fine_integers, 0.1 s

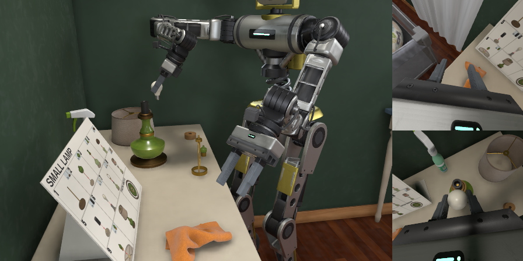R 404 -246 302, 42 -39 -82, -68 -73 0, 41. L 593 365 225, 68 1 -73, 2 -100 0, 50. Base. Camera 1020 807 570, -57 -75 -34, -79 61 -2
40357,-24632,30163,26069,-10248,8153,4109,59343,36541,22501,-29200,-261,-11447,5035,0,0,0

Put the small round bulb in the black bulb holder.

40676,-24950,30171,26069,-10255,8147,3330,59322,36556,22490,-29201,-261,-11447,5035,-7,2,0
